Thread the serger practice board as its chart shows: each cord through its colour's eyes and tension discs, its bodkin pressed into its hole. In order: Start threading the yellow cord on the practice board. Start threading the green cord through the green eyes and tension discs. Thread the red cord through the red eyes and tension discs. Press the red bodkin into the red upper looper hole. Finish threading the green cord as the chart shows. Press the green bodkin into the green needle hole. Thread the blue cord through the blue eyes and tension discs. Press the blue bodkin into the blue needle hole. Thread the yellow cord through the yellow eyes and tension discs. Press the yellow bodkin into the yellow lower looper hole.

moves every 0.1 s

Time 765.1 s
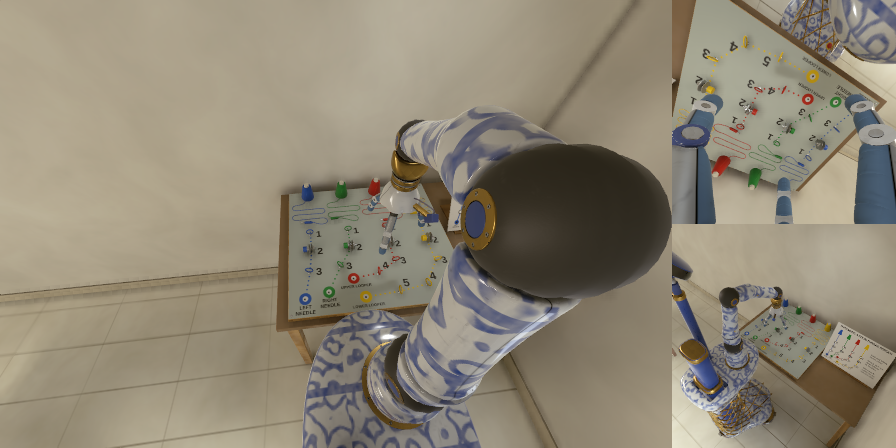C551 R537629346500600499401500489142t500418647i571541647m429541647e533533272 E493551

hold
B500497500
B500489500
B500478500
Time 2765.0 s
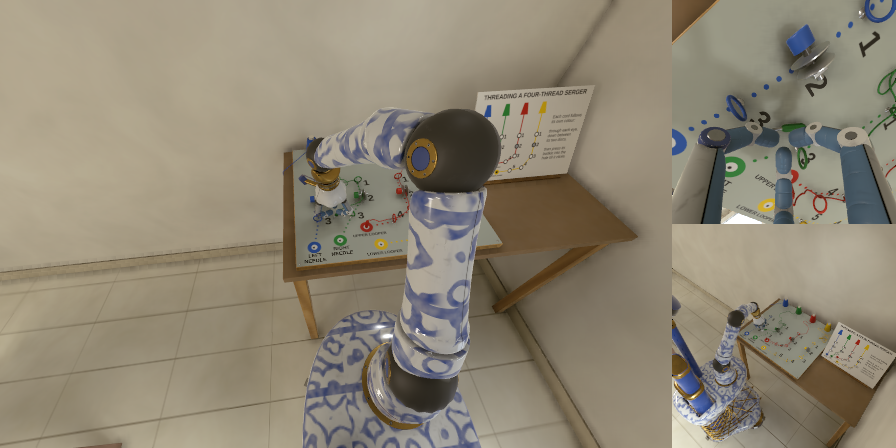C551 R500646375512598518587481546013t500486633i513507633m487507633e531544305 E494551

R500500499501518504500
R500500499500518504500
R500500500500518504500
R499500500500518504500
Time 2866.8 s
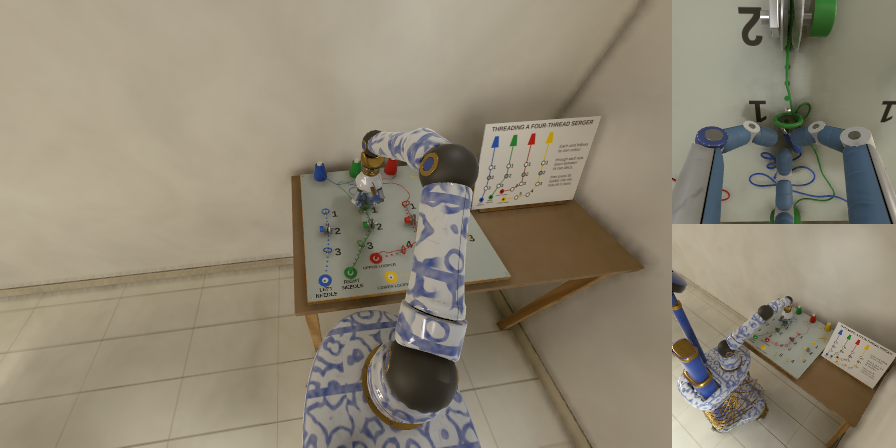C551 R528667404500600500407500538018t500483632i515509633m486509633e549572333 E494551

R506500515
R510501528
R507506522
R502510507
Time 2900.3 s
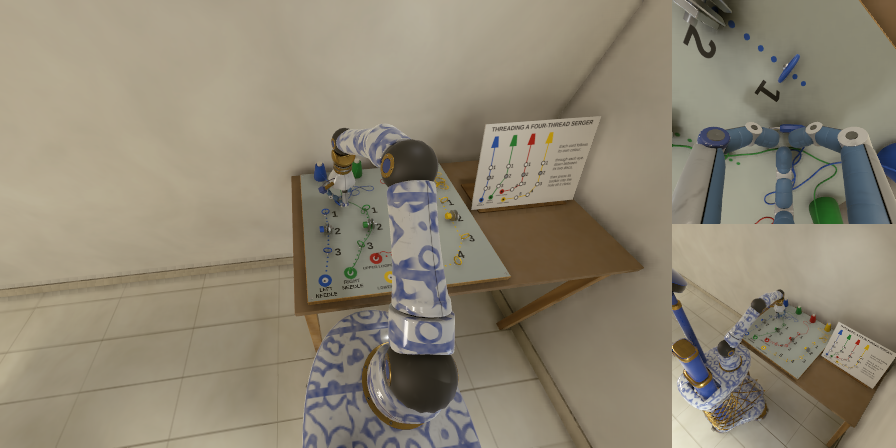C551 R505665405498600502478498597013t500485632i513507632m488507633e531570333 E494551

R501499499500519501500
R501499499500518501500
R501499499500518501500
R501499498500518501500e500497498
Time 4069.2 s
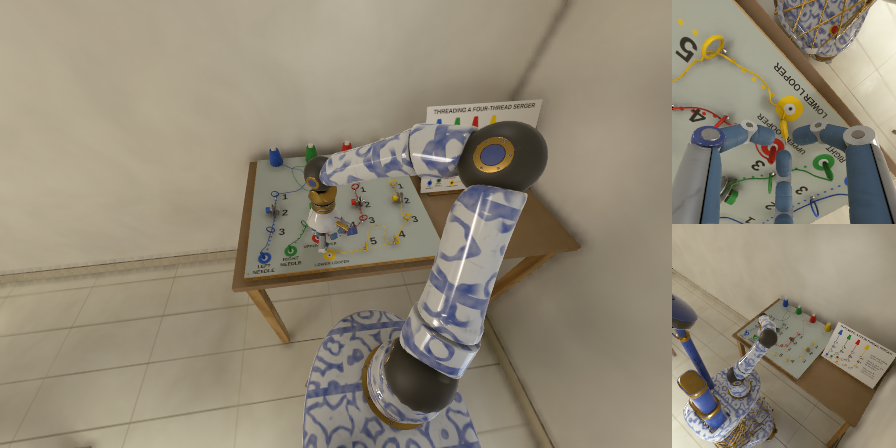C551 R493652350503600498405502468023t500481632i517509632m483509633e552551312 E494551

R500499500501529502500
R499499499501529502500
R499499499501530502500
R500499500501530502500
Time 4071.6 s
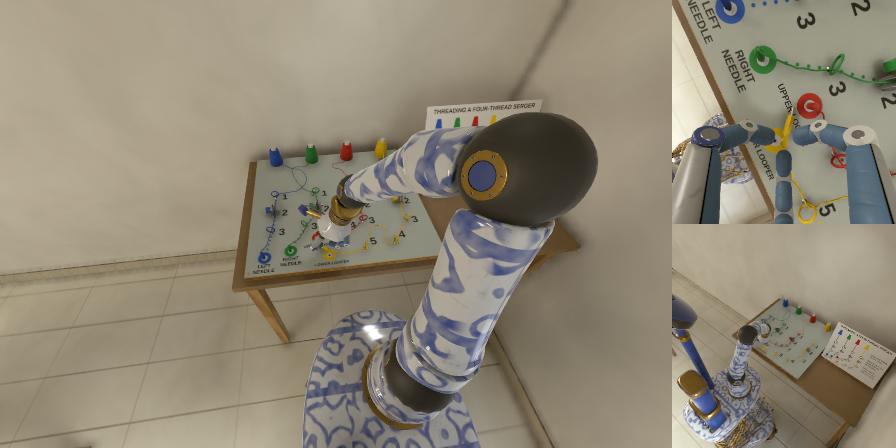C551 R492652349471595513572513568023t500481632i517509632m483509633e539537290 E494551

R500501499494528508500
R500501500493528508500
R500502500492527508500
R500502500491527508500
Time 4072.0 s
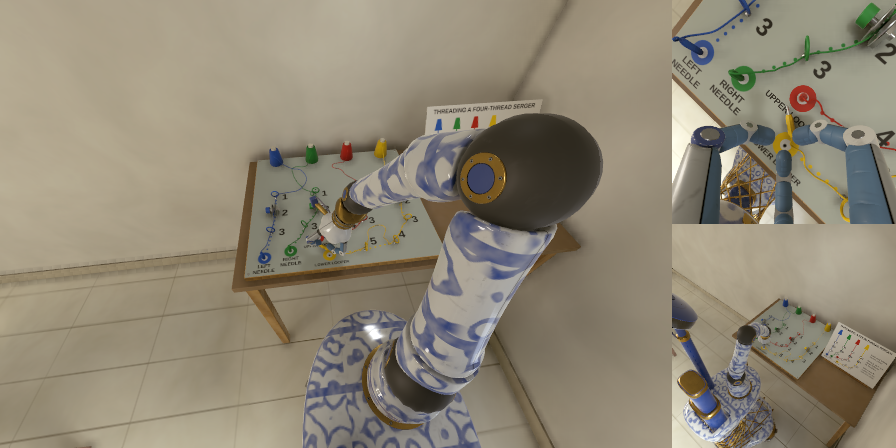C551 R492653349466593517591528530023t500481632i517509632m483509633e539536288 E494551

R500502499491527508500
R500502499491527508500
R500502499491527508500
R500501500491527509500e504501500
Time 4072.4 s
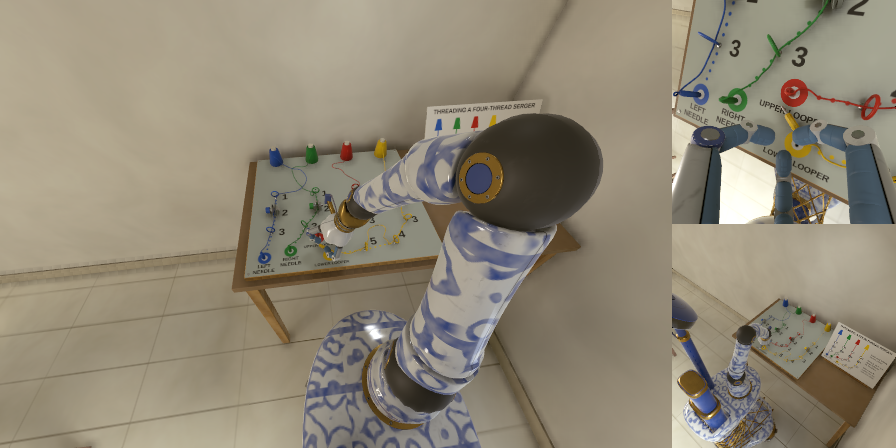C551 R491654349462591519590541486023t500481632i517509632m483509633e539536288 E494551

R500501500491527509500
R500502499491525508500
R499501499495515504500
R500500500
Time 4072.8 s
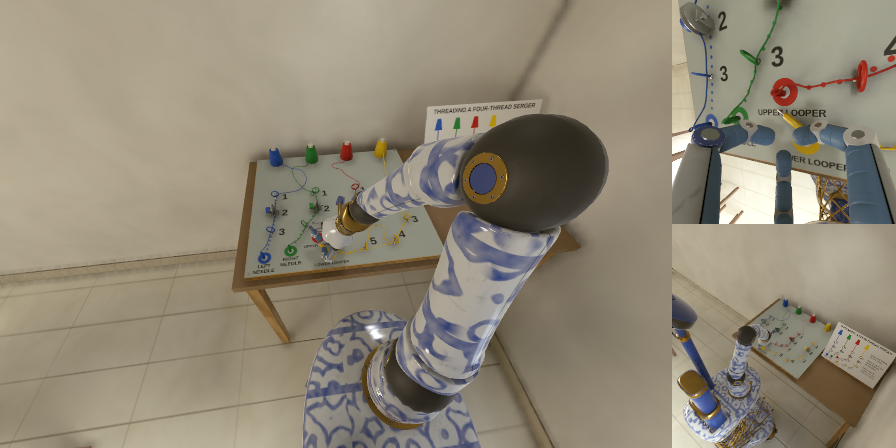C551 R491654349460589522578546457023t500481632i517509632m483509633e539536288 E494551

R500500500500500500500
hold
hold
R498504503500501500500
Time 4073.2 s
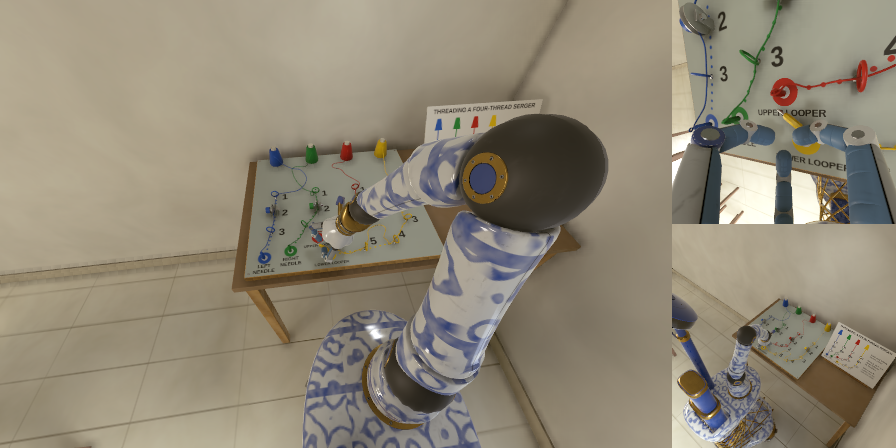C551 R491654349460589522578546457023t500481632i517509632m483509633e539536288 E494551

R495509507500502500500
R494512508
R495514507500501500500
R496513505
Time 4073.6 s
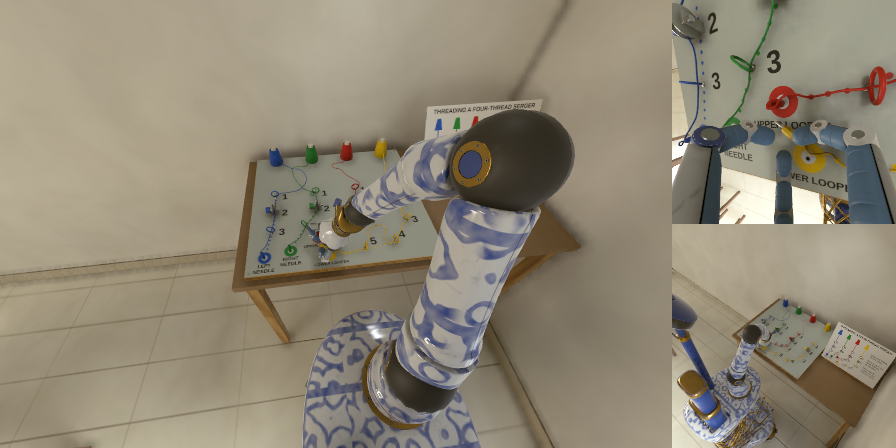C551 R489660352460589522577545455023t500481632i517509632m483509633e540539296 E494551

R498512504
R499509502
R500506500
R500503500
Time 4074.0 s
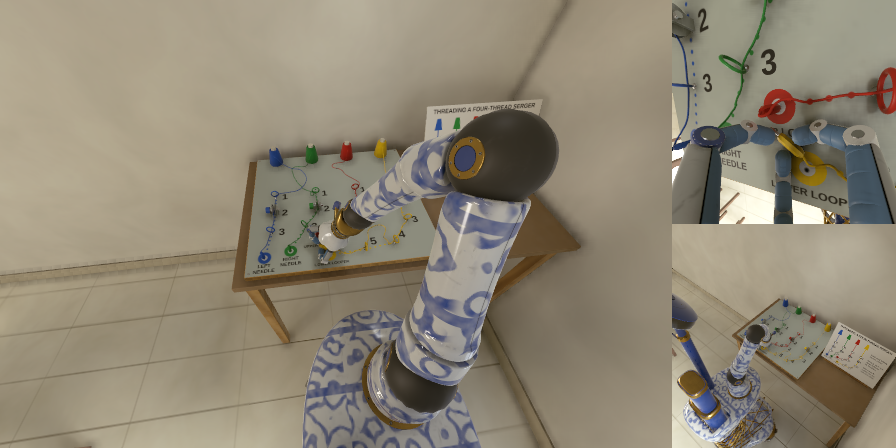C551 R488663353460589523577546455022t500481632i517508632m484508632e541541301 E494551

Ri500501501
Rm500502501
Ri499502502m500503501
hold
Ri500503502m500503502
Ri500503502m500504502
R499501500
R500500500t500503500i498501501m502501501
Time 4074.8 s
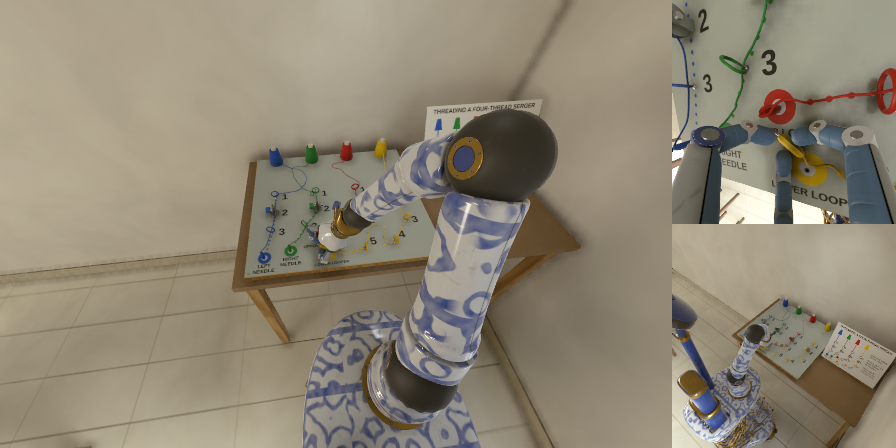C551 R488663353461589523577545455022t500481632i516509632m484509632e541541300 E494551

Rt500505500i496498500m504499500
Rt500505500m504498500
Rt500504500i496498500m504498500
Rt500500499i499499499m501499499
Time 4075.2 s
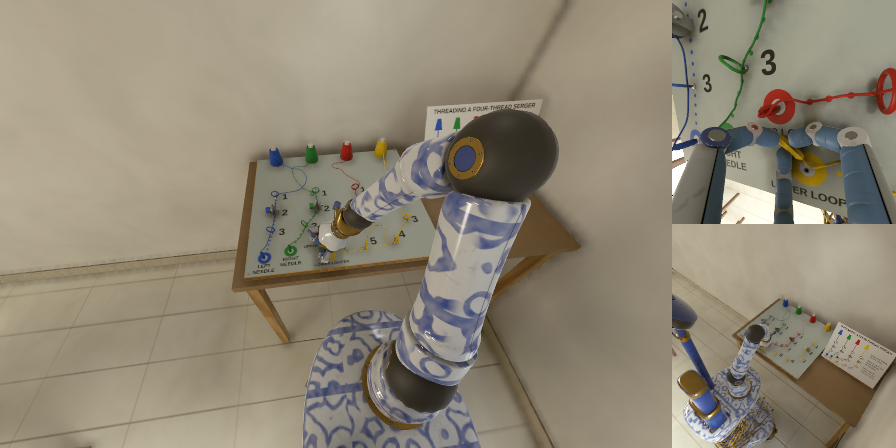C551 R488663353461589523577545455012t500486632i512507632m488507632e541541300 E494551

Rt500501499i498499499m502499499
Ri497499499m502499499
hold
Rt500501500
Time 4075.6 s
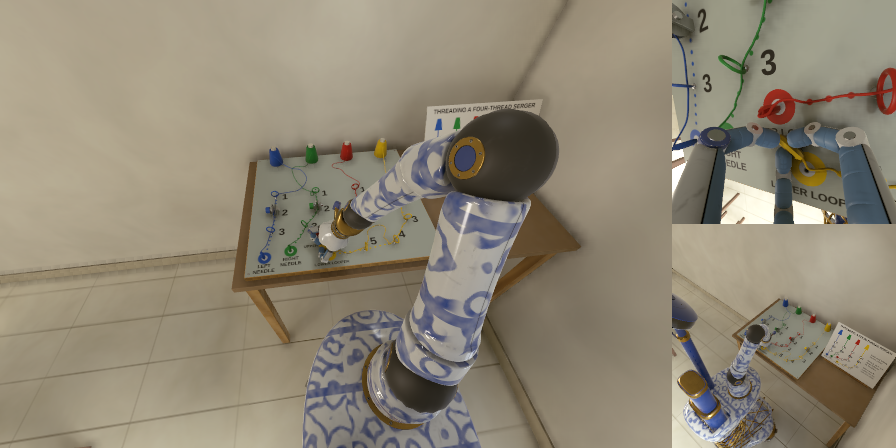C551 R488663353461589523577546455011t500486632i511506632m488506632e541541300 E494551

hold
hold
hold
R501495499500499499500
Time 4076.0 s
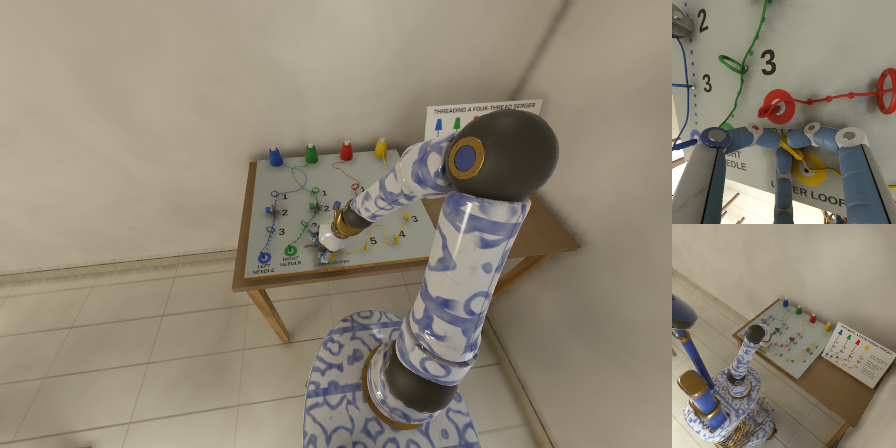C551 R488663353461589522577545455011t500487632i511506632m488506632e541541300 E494551

R502491497501498497500
R504492496502495492500
R504495496502491488500
R503496497501490486500
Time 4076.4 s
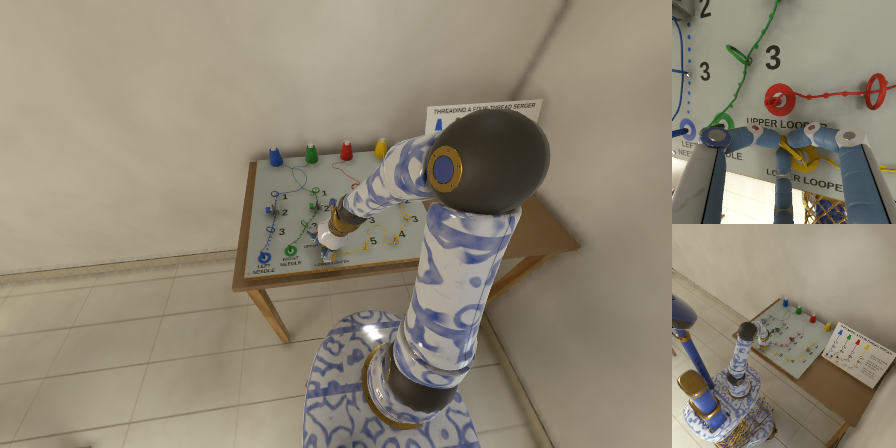C551 R490660351470593521586536465011t500487632i511506632m488506632e534538294 E494551

R504496497501490486500
R503497497501489485500
R503498497501489485500
R503499498500490486500
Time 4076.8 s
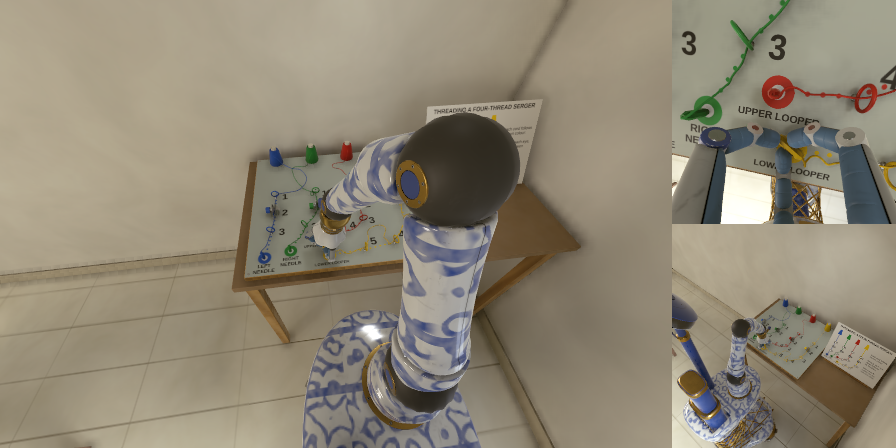C551 R492659350487597519597517480011t500487632i511506632m488506632e525537290 E494551

R503499497499490486500
R503499497499489485500
R503499497499489486500
R503499498498489486500
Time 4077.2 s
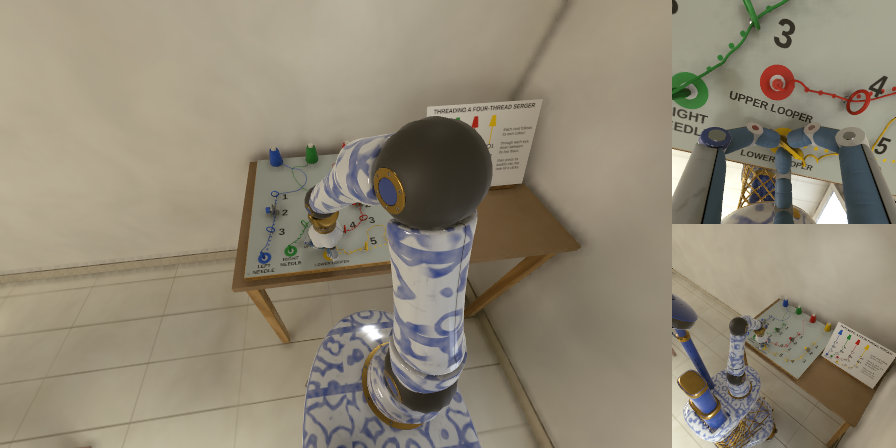C551 R494659349505599516600496496011t500487632i511506632m488506632e520538290 E494551

R502500497497489486500
R502501497497490486500
R503500497497490486500
R503500497496490487500
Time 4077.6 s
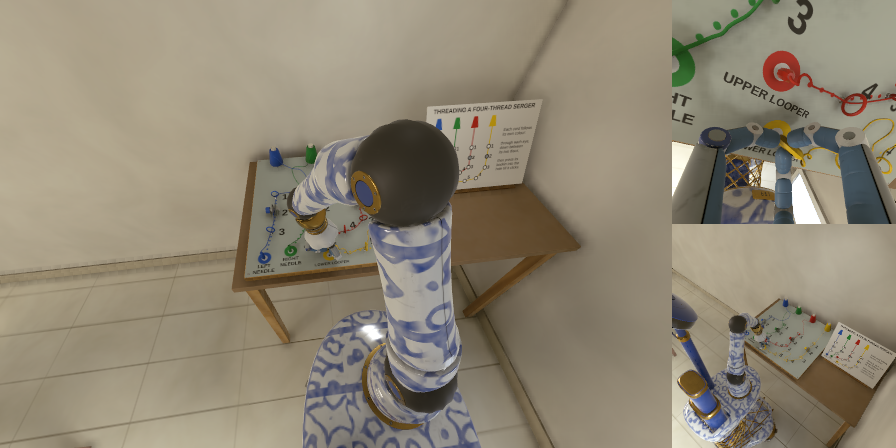C551 R496659347523596514596475512011t500487632i511506632m488506632e515540292 E494551

R503501497496490487500
R503503497496490488500e491507510
R503503497496492490500
R503502498497496494500
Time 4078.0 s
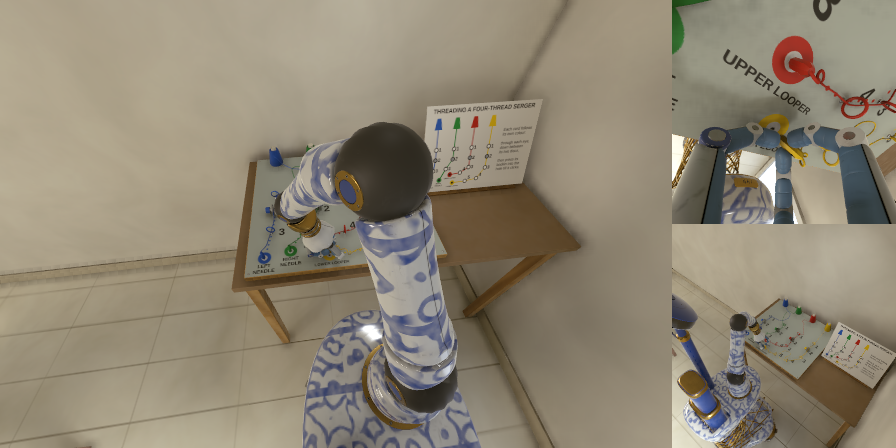C551 R498659346536592512589462527011t500487632i511506632m488506632e511542296 E494551

hold
R500500500
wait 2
R501500501
R503500502
